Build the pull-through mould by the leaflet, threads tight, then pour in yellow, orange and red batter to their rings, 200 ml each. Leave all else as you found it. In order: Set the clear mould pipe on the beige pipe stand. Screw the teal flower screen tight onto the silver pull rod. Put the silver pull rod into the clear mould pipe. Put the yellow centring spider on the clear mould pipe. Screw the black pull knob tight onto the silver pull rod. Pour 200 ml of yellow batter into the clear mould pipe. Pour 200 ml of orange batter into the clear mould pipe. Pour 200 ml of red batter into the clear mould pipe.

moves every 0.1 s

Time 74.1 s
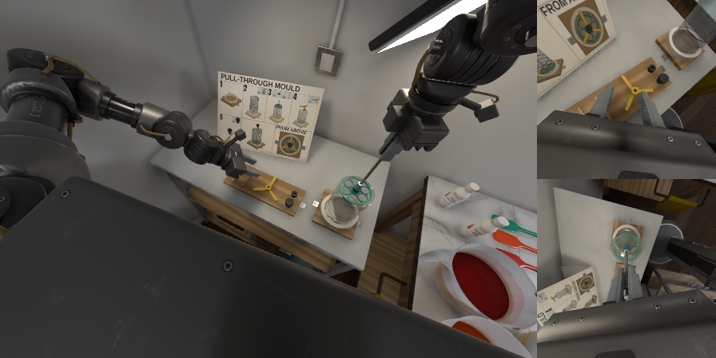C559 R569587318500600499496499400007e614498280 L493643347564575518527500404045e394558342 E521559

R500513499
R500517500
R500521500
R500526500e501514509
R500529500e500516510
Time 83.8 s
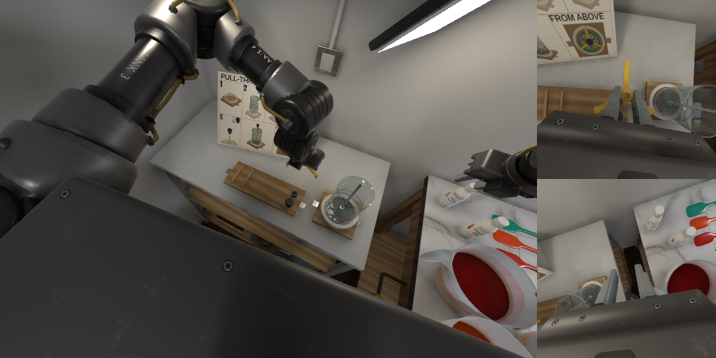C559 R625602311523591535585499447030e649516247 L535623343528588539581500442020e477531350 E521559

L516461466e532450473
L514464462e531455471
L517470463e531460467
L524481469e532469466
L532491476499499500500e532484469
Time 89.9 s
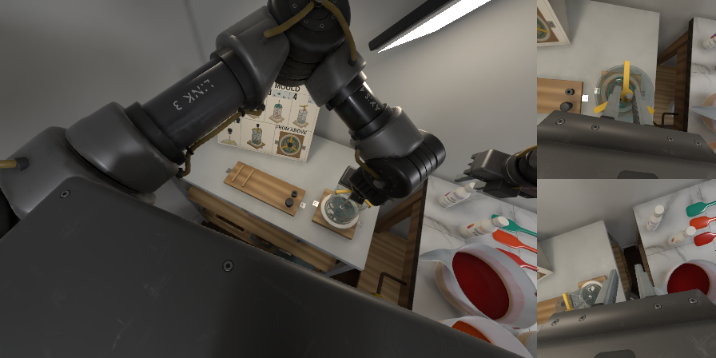C559 R625602311523591535585499447030e649516247 L569626319528588539582500442020e514530325 E521559

hold
hold
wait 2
L499500499500500500520
hold
L500500500
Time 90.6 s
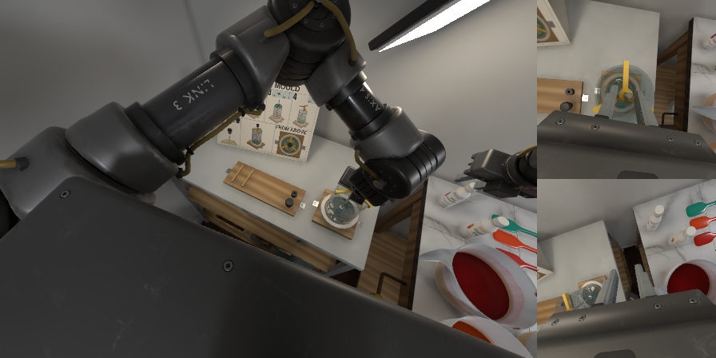C559 R625602311523591535585499447030e649516247 L569626319528588539582500442038e514530325 E521559

hold
hold
hold
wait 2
R491505505499496500500 L497490496
R482510512497491499500 L493480491
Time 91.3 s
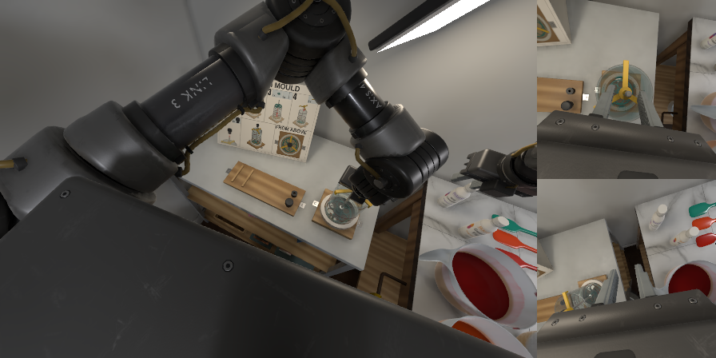C559 R623604312521591535587499451030e649516249 L568623318528588539582500442040e513529325 E521559

R473515518496486498500 L490471487
R468517521496483498500 L486467487
R465519522496482499500 L477471495499499501500
R465519521495482499500e481507534 L467481506499497501500e481472506
R465517518495482499500e480505532 L459494518499495501500e477475510
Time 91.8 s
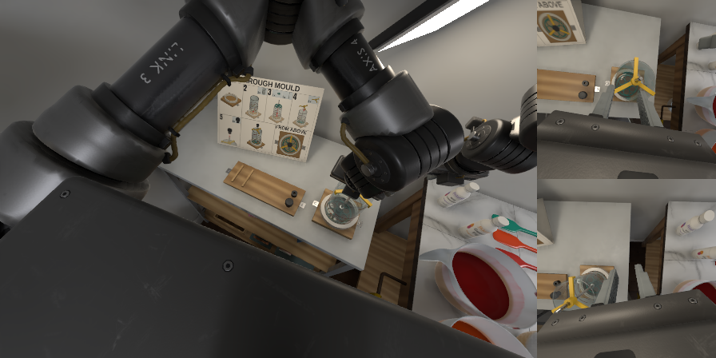C559 R606613323513594533598493480030e641520266 L557610316527588540583500444040e508515326 E521559

R464514514495482499500 L454504526499494501500e472487519
R464510507496482499500 L453509529499494500500
R463507501495482498500 L453509530499494500500
R464503495495482498500 L453509529499494501500
R463499488495482499500 L453509529499494501500
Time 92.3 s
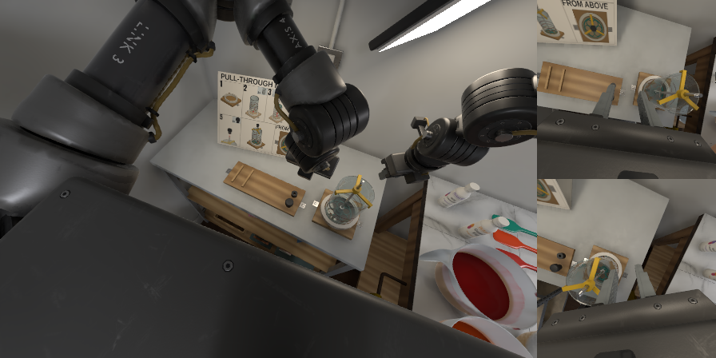C559 R587617324507596527598489514030e630521279 L532614331522589540589499454040e491514338 E521559

R463495481495482499500 L454509528500494501500e460505523
R463492477496482499500 L454508529500494501500e457505521
R463491475495483499500 L454508529499494501500e452507520
R463491477495483499503 L454509529499494501500e448509519
R461493482495482498500 L453509529499494500500e444512516
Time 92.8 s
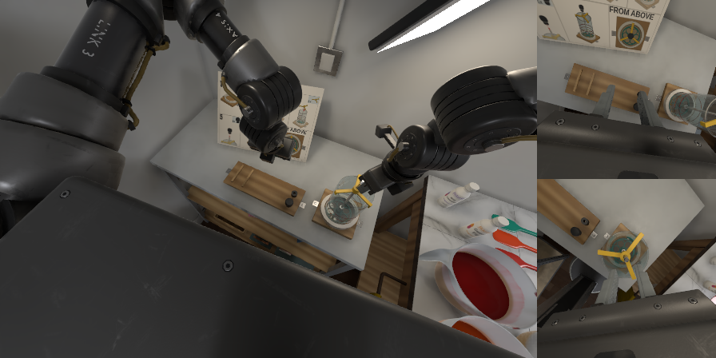C559 R568613312501598520588490546030e620515286 L508619346516590541593500464040e466518350 E521559

R461496488495482498504 L453509529500494500500e441511513
R461498495495482499500 L453509529500494500500e441512508
R461500500495482499504 L454509529499495501500e438514504
R461503506495482499500 L455508529499495501500e432523501
R461505512495482499504 L455508528499494500500e434524496
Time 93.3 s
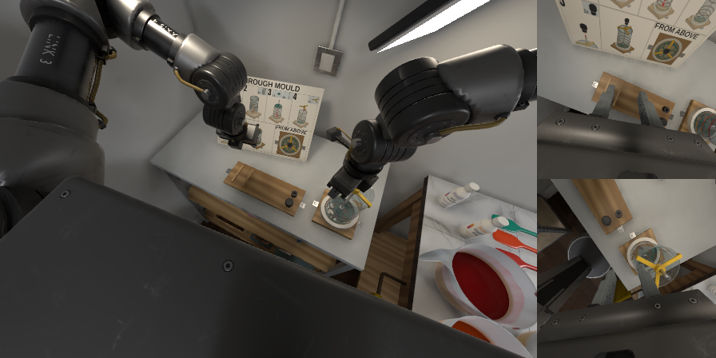C559 R547613312499599511568493573042e602514296 L483624362511590541596500473040e432526354 E521559

R461507518495483499500 L457508526500494500500
R462510520495483498503 L462507524500495500500
R466514520496482498500e460510514 L469506520500496501500
R471516519496482499500 L475504516500497501500
R476521516497482500500 L486502508
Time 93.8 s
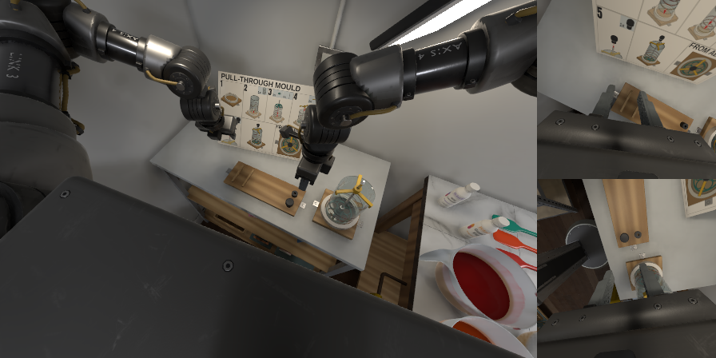C559 R529620322500600502541498591045e582519304 L466627372508591541598500481040e410533349 E521559

R480526513498481500500
R486532509499481499500
R491536506500482500503
R495540503500482500500
R498542501500482500500e494536506
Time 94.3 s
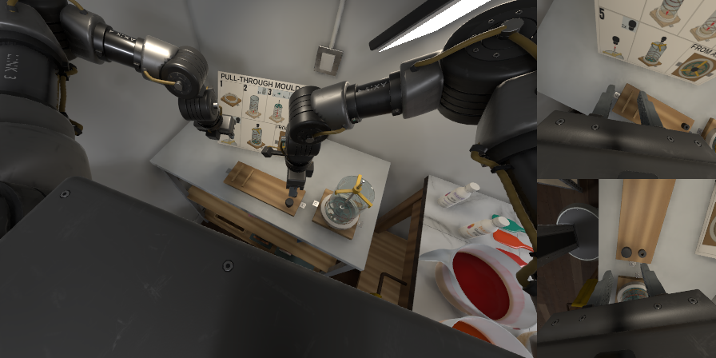C559 R523639326500600500507500600048e570532308 L466627372508591542598501481040e408533348 E521559

R500544500500481500500e500544505
R501543499501482500500e501543503
R501536499501485500500e500537501
R500526500500489500500e501528499
R500514500500494500500e501516499
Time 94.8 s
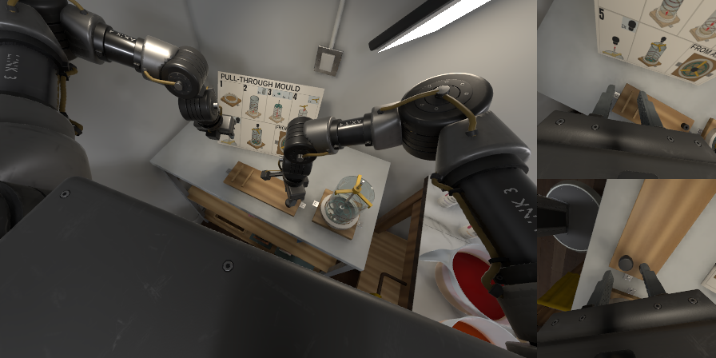C559 R523657326500600499481501598048e570552310 L466627372508591542598501481040e408533348 E521559

Re502507499 L500500500
hold
L500500500
R500500500500499500500
R500502500500495500500e503505499
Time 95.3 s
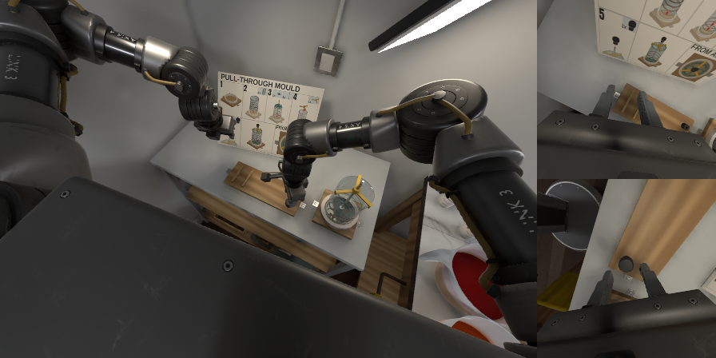C559 R523658326500600500478500598048e570554309 L466627373508591542598501481040e408533348 E521559

R501505500501490501500e507513499
R501509499501485501500e507517498
R501511499500483500500e502515498
R502514499500486500500
R501516499500490500500
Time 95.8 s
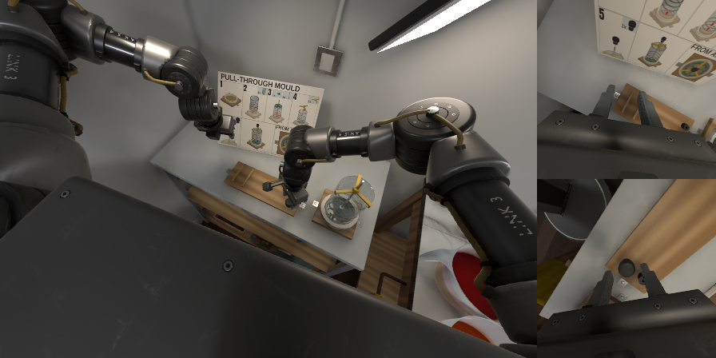C559 R523664325500600500455500589048e572561309 L466627373508591542598501481040e408533348 E521559

R500517500e500516497
R499516500e501521496
R501510500e502515497
hold
hold
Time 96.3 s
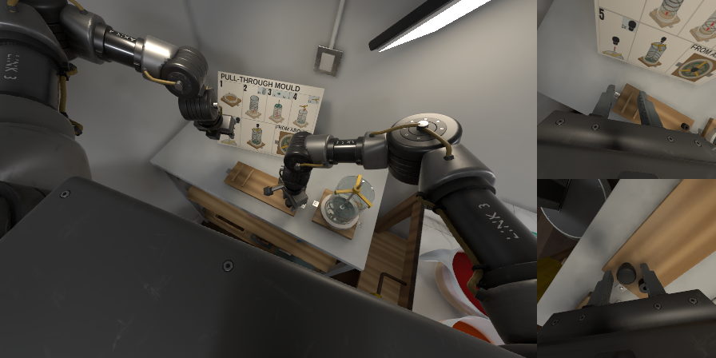C559 R523669326500600500453500588048e572568307 L466627373508591542598501481040e408533348 E521559

R499500499500500500460
R499500500500500500460
R499500500500500500460
R500500500500500500468
hold
hold
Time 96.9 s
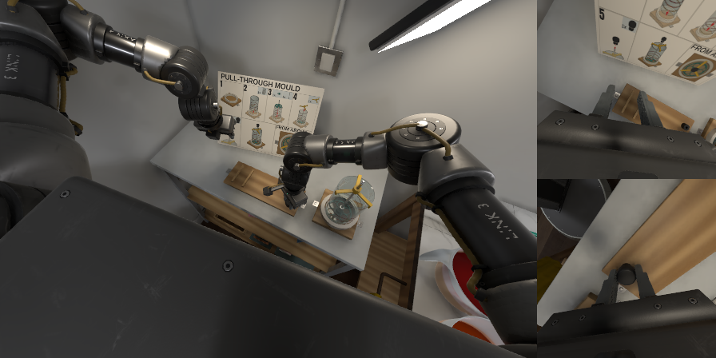C559 R523669326500600500453500588029e572568307 L466627373508591542598501481040e408533348 E521559

R500489500 L511499497502503497500
R500477500 L524498495505507495500
R501463500 L534497493507510493500
R501454499 L541497492508512491500e507509504
R501448499 L544496490509513490500
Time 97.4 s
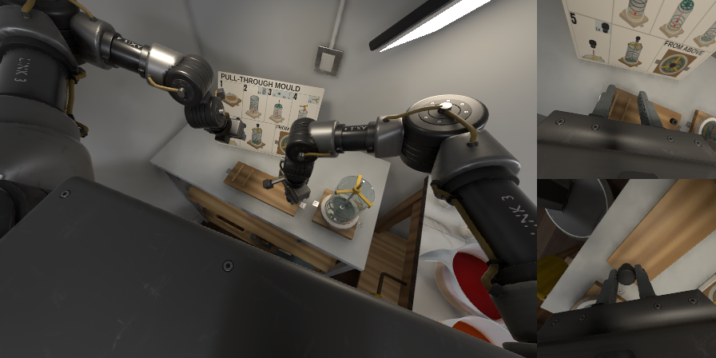C559 R523655326500600501453499588029e575558309 L479626370522585547594493468040e410536350 E521559

R502448499 L542496490509513491500
R506447499500501500500e508453499 L542496489509514490500
R512449498500503500500e513450496 L542496488509514490500
R520451497499506500500e521450492 L541496486510513490500
R527455495499508500500e524455489 L540496484509513490500
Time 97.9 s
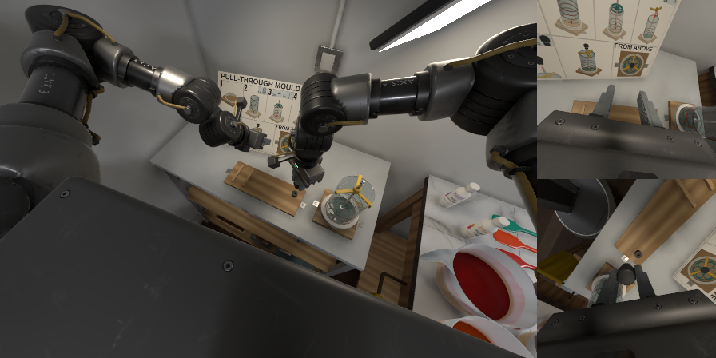C559 R528628325500600501457499590029e582534307 L501624364547571552582486444040e413547351 E521559

R532456495499508500500e528460486 L539495481509514490500
R533457495499508500500e532465483 L536495479510514490497
R533458494500508500500e531468481 L533495476510513490500
R535461494500506499500e528462477 L530494474509513490500
R539468494499499499500e529465475 L529494470509514489500
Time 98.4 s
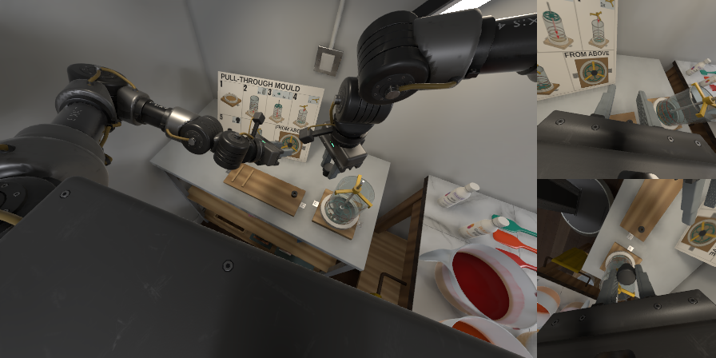C559 R545606322500600501470499595029e598514298 L520623352570554547564484424037e410570347 E521559

R543478493499491500500e533478475 L528494468510514489500
R542489493500486500500e534489477 L526495466510513490500
R539496494500483500500 L525495464510513490496
R532499495499485500500 L523495462510513489500
R523500496499488500500 L522495460510513489500e511534484
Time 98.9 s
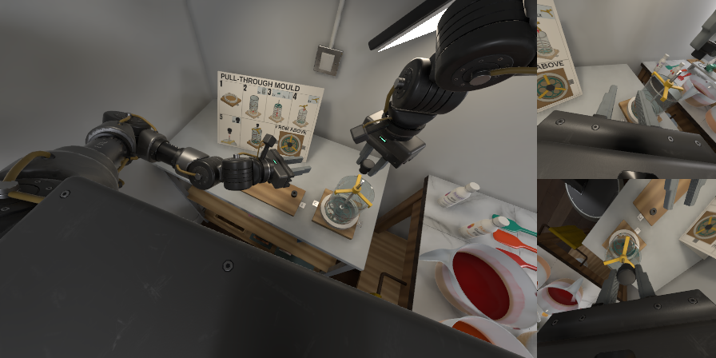C559 R565599319499600500448499586029e613507286 L533620334588533535541489409033e412594338 E521559

R512500498500493499500 L521495460509513489500e514527487
L523495461509513490497e516524489
R500500500 L529498468508512492500
L536500477506509493500
L540502489504505496500
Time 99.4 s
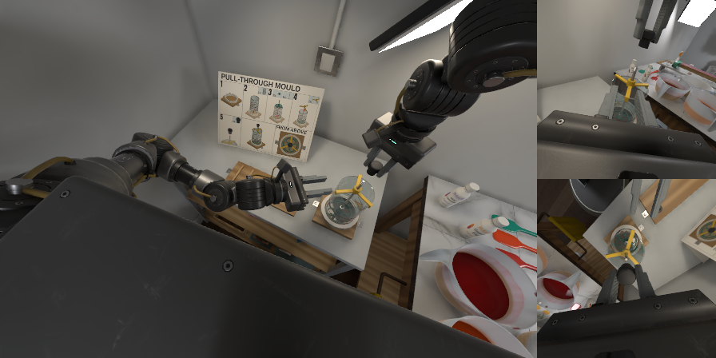C559 R569600318500600500443500582029e616507285 L548618316597514519519498402030e425606334 E521559

L539503499
L533503504500501500500
L526503504e526497506
L521502504
L519502503
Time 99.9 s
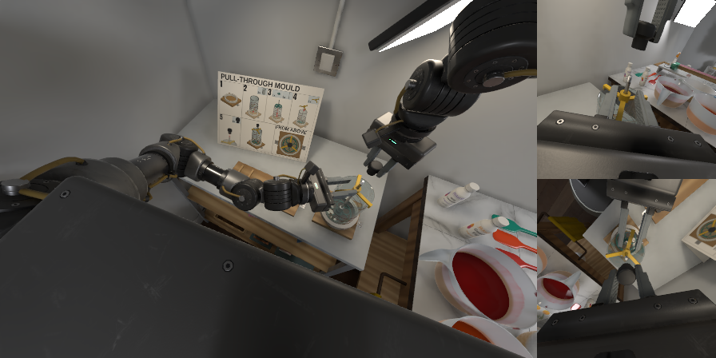C559 R569600318500600500443500582029e616507285 L564620317598512517517499402030e440608336 E521559

L518502503
L516502503
L510501502
hold
hold
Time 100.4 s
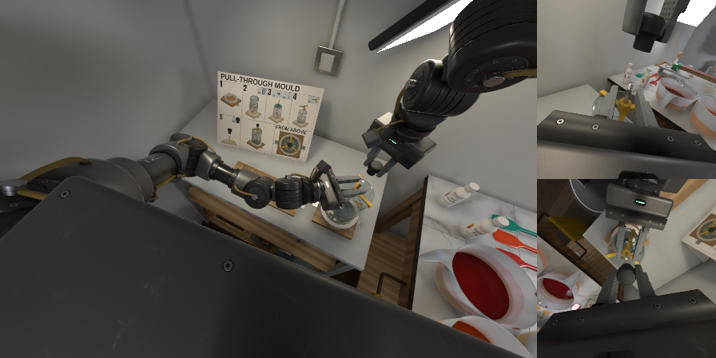C559 R569600318500600500443500582029e615507285 L571621319598513517517499402030e446608336 E521559

L499500499500500500470
L500500500
hold
hold
hold
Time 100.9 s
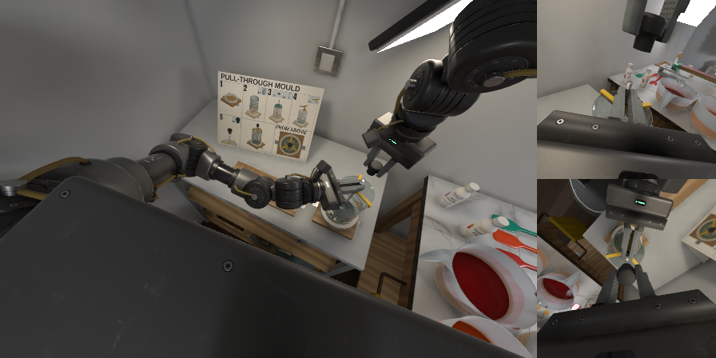C559 R569600318500600500443500582029e615507285 L571621319598513517517499402007e446608336 E521559

hold
hold
hold
R500508500
R500516501
R500520501
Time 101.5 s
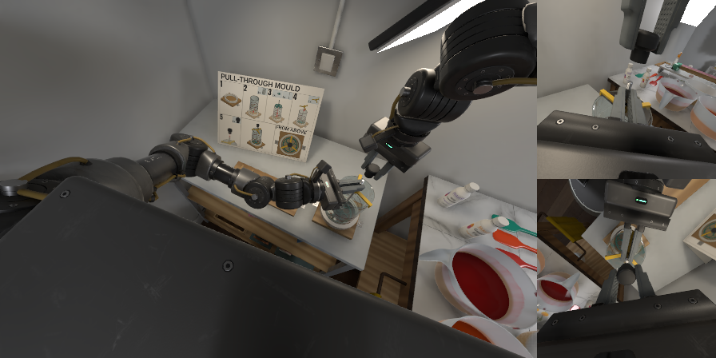C559 R569604318500600500443500582029e616510286 L571621319598513517517499402007e446608336 E521559

R500518501500500501500
R499515500
R500511500
R500508500
R500506500
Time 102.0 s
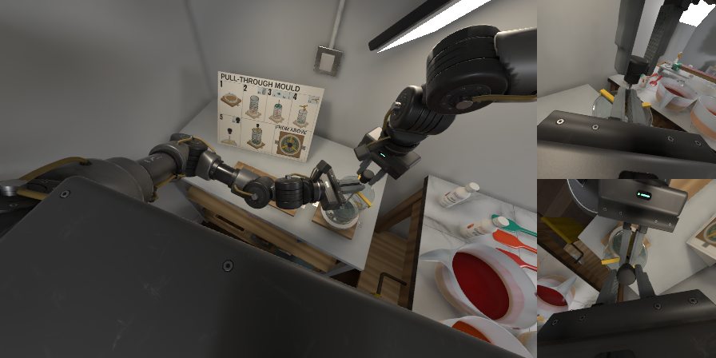C559 R569611319499600500443500582029e616515289 L571621319598513517517499402007e446608336 E521559

R500505500
R500505500
R500505500
R500504500
R500503500
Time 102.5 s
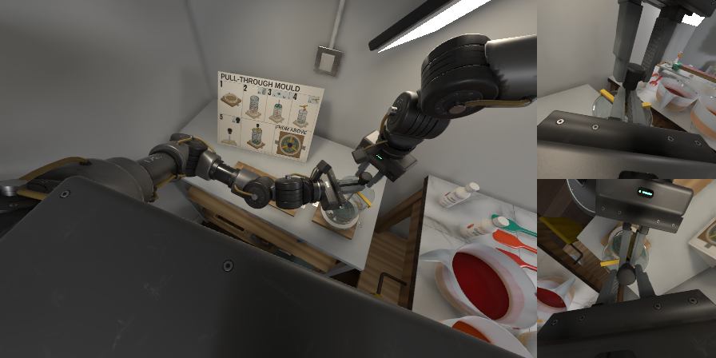C559 R569613319499600500443500582029e616517289 L571621319598513517517500402007e446608336 E521559

R500501500
hold
hold
R500501500500523500500
R500501500500546500500
R500501500500556500500e501505501
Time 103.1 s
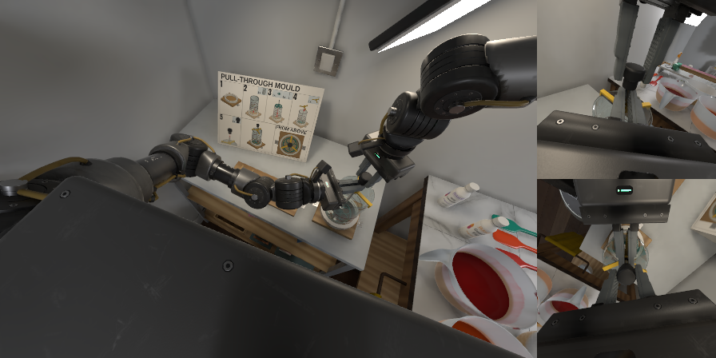C559 R569613319499600500472500596029e617519290 L571621319598513517517500402007e446608336 E521559

R500501500500557500500
R500501500500557500500
R500501500500557500500
R500501500499557500500e502506501
R500501500500557500500e498496500
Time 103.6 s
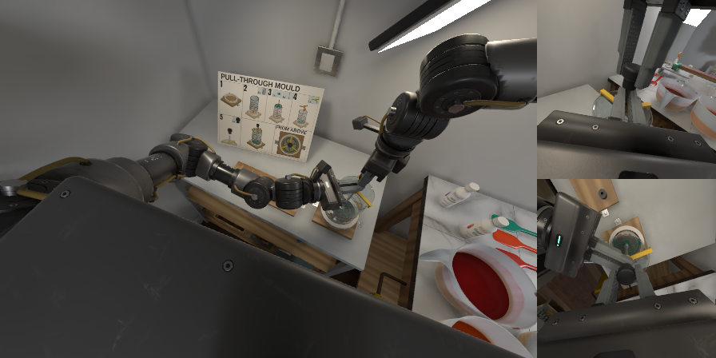C559 R569613319500600500568501573029e618521290 L571621319598513517517500402007e446608336 E521559

R500501500500557500500e498494499
R500501500500557500500
R500501500500556500500
R500501500500557500500e502503500
R500501500500557501500e498495499
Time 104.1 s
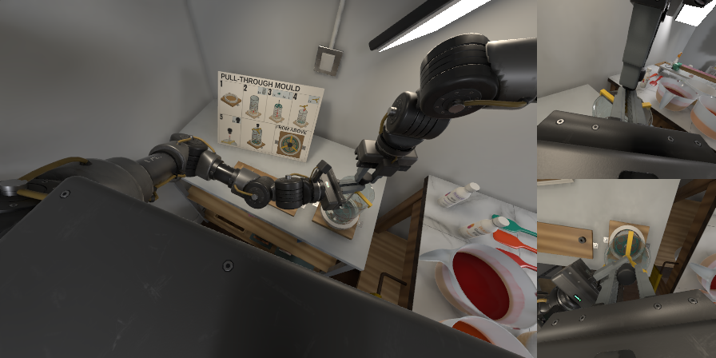C559 R569613318500600500598500478029e618521290 L571621319598513517517500402007e446607336 E521559

R500501500500557500500
R500501500500556500500
R500501501500557501500e503506500
R501501501500557501500e502501499
R500501500500556500500e500495499
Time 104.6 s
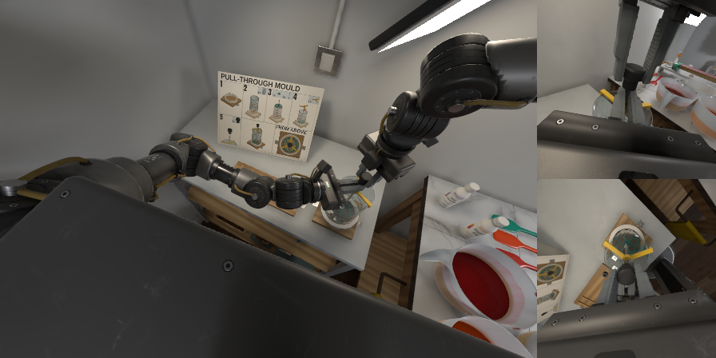C559 R569613319499600500531500405029e618521290 L571621319598513517517500401007e446607336 E521559

R500501500500556500500
R500501500500556500500e501502500
R500501500500557500500
R500501500500553500513e501501500
R500501500500533500500
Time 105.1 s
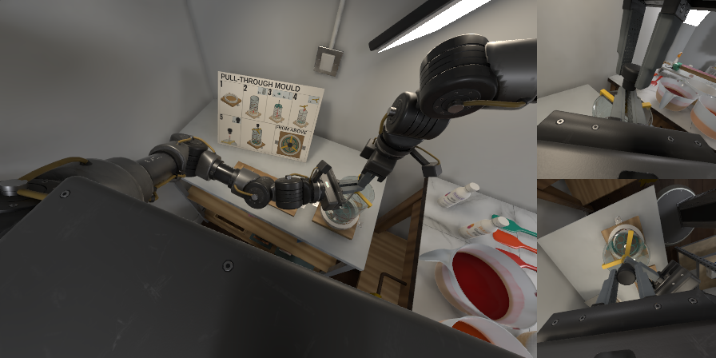C559 R569613319499600500435499424029e618521290 L571621319598513517517500401007e446608336 E521559

R500501500500512500500
hold
R500500500501496500500
R500500500501477500500e499495499
R500500500500456500500
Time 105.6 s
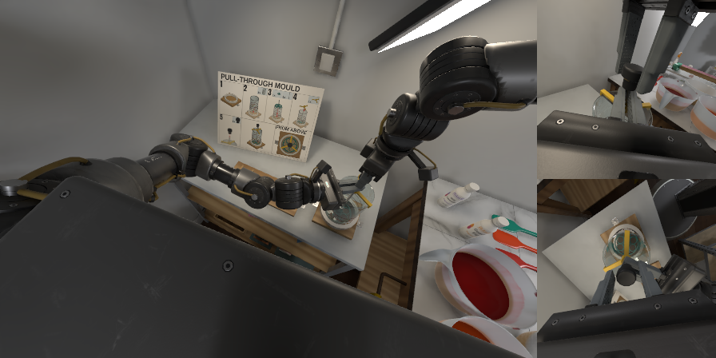C559 R569614319499600500437500422042e618521290 L571621319598513517517499402007e446608336 E521559

R500499500500446500500
R500499500500444500500e497492499
R500500500501444500500
R500500500501444500500
R500500500500444500500e495492500
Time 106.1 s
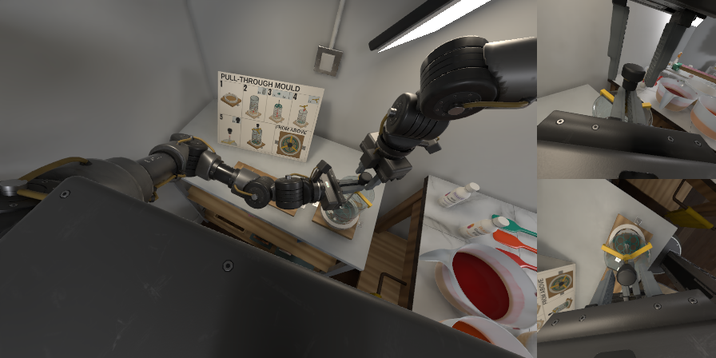C559 R569614319499600500533500406042e616517290 L571621319598513517517499402007e446608336 E521559

R500500500500443500500
R499499500500444500500
R500499499500444500500
R500500500501443500500e496492499
R500500500501443501500
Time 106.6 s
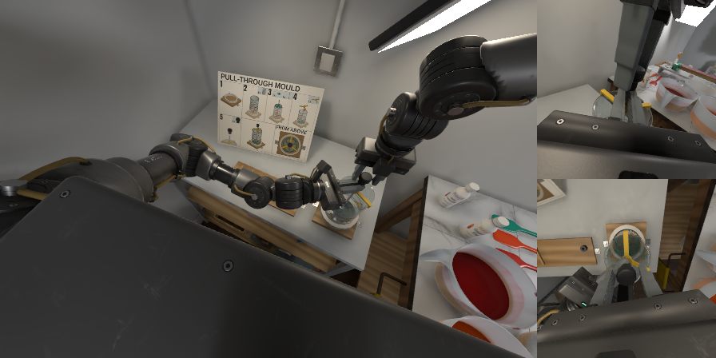C559 R569613319500600500598500480042e614514289 L571621319598513517517499402007e446608336 E521559

R500500500500443501500
R500500500500444500500e496492499
R500500500501444500500
R500499500501443500500
R500500499500443500500e494492500
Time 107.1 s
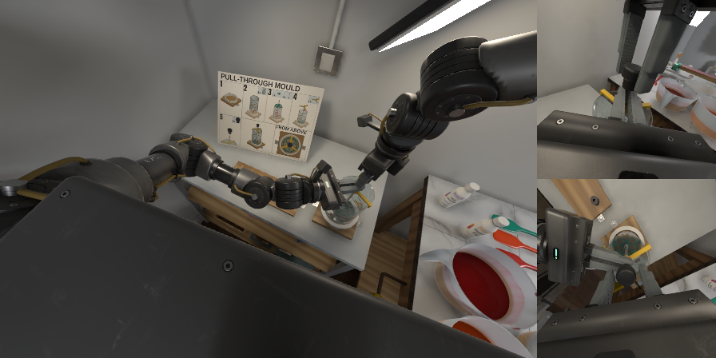C559 R569613319499600500566500575042e612510289 L571621319598513517517499402007e446608336 E521559

R500500499500444500500
R500500500500444500500
R500500500500444500500
R500499500501444500500e494492499
R500499500501448500500
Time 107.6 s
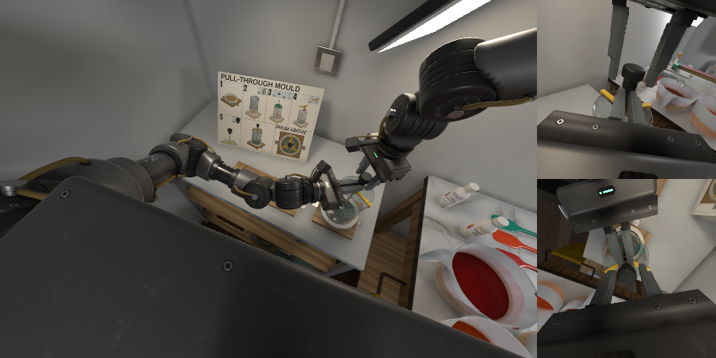C559 R569614319500600500471500596042e609506289 L571621319598513517517499402007e446608336 E521559

R500500500500466500500
R499500500500487500500
R500500500
R500500500500500500460
R500500500499500500460
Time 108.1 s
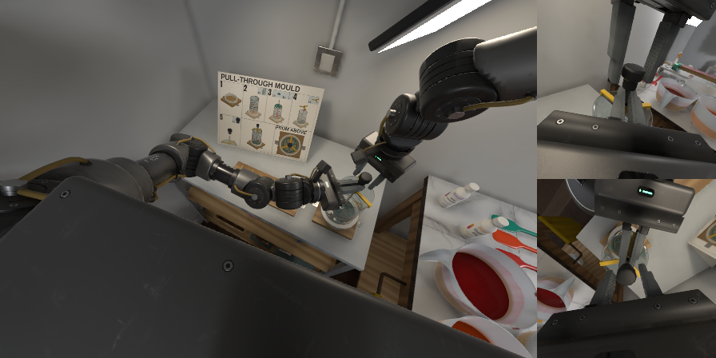C559 R569614319500600500443500582041e608505289 L571621319598513517517499402007e446608336 E521559

R500500499500500500460
hold
hold
R500500500
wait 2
R500500500500523500500
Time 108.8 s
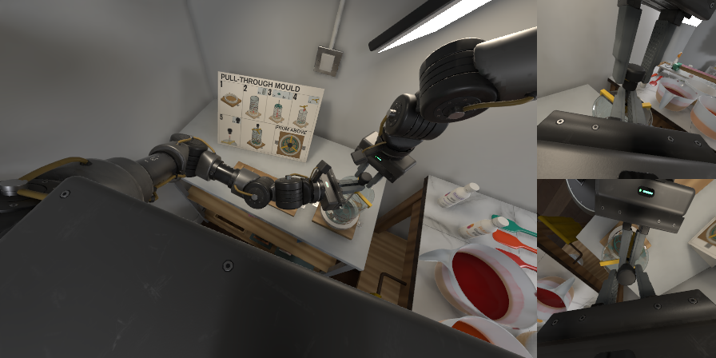C559 R569614319500600500443500582030e608505289 L571621319598513517517500401007e446608336 E521559

R500500500500546500500e504505500
R500500500500556501500
R500500500500556501500
R500500500500557501500e505506500
R500500500500556501500
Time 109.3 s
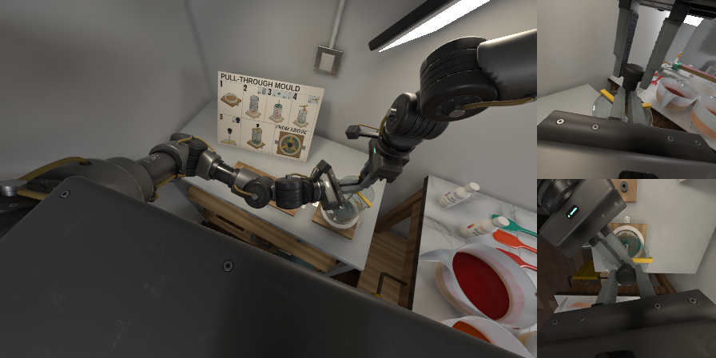C559 R569613319500600500533500594030e611508289 L571621319598513517517500401007e446607336 E521559

R499500500500557500500
R499500500500557500500
R500500500501556501500e506506499
R500500500501556501500
R500500500500557500500
